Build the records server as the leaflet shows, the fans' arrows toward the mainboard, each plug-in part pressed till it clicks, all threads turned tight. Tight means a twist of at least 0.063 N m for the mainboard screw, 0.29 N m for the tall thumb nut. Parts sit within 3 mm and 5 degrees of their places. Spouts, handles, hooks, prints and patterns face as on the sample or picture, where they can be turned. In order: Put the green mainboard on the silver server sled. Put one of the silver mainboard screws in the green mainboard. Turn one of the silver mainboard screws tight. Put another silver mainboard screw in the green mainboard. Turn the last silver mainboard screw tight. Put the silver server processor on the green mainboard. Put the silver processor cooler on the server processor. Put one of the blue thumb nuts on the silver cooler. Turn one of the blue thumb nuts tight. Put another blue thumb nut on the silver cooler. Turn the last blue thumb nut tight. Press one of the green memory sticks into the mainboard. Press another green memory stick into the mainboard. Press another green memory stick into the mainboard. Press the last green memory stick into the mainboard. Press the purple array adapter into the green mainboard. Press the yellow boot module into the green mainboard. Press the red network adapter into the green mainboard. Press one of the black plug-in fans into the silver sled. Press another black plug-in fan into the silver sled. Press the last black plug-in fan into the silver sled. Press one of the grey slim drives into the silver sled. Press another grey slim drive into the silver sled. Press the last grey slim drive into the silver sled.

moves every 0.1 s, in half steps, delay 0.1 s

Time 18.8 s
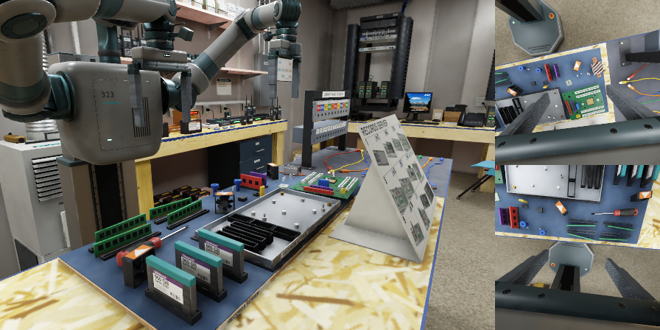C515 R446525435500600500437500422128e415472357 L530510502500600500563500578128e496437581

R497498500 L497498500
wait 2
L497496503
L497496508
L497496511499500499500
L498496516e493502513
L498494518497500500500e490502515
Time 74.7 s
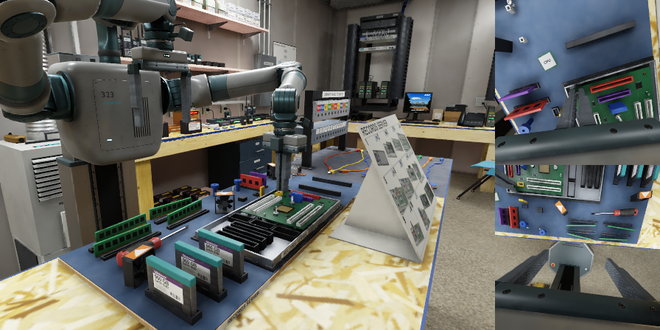C515 R446525435500600500437500422128e415472357 L525579462499600500563500423007e537490543

L500496500500644497500e501508496
L500496500500644500500
L500496500500638500500e501506499
L500496500500598500500
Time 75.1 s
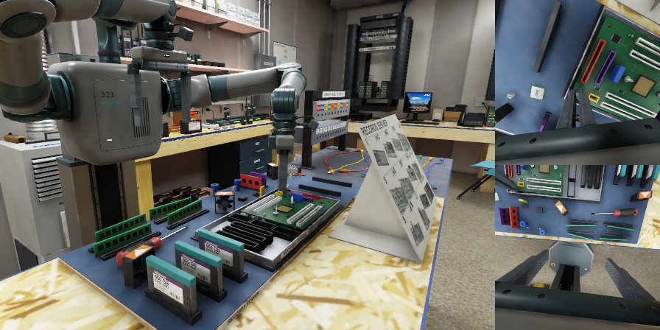C515 R446525435500600500437500422128e415472357 L525579462500600500484500401007e537491543

hold
hold
L497496503501506499500
hold
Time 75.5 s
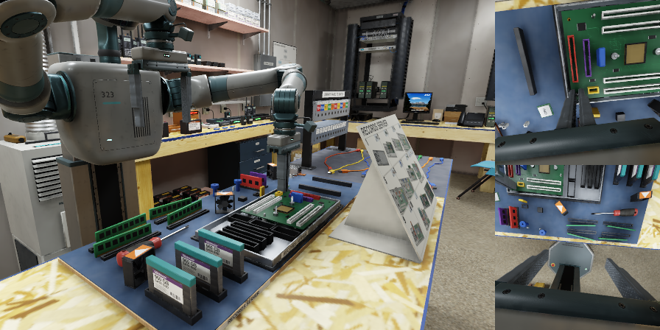C515 R446525435500600500437500422128e415472357 L525579461500600500445500416007e537492543

hold
L497496503500500500510
L497498503500500500505
hold
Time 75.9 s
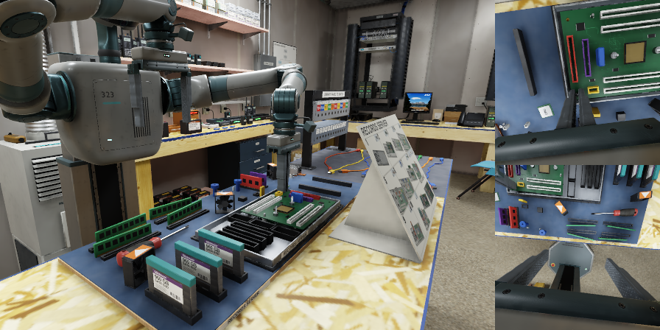C515 R446525434500600500437500422128e415472357 L525579461500600500444500417015e537492543

hold
hold
hold
L496488499
L497470500
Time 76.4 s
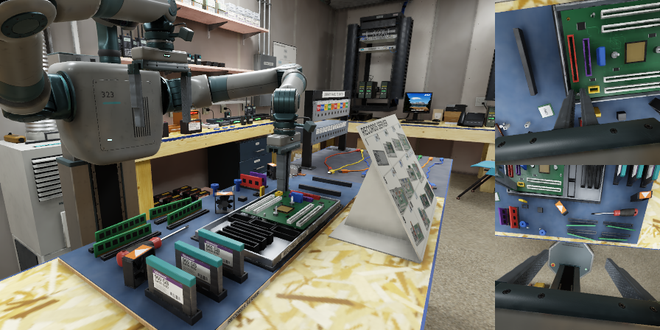C515 R446525435500600500437500422128e415472357 L525579462500600500444500417012e537492544

L499452501500492500500
L503442509500474500500
L505444520500454500500e491470523
L511456537500436500500e490476538
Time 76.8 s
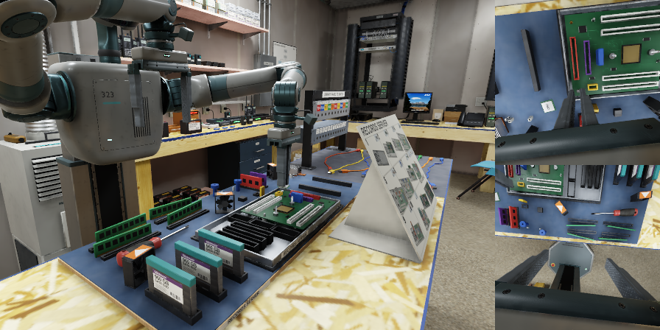C515 R446525435500600500437500422128e415472357 L526573462500600500448500414012e537489545

L516472548500422500500e490486549
L521484555500412500500e490496555
L522492560500404500500e488502556
L521496561501398499500e488504556
